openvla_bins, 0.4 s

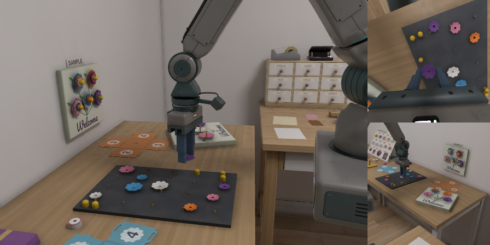R 6 82 797, 1 96 29, -42 26 -87, 38. Base. Camera 1175, -2 -96 -28

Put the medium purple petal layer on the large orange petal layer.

124 102 198 127 139 132 88 128 128 128
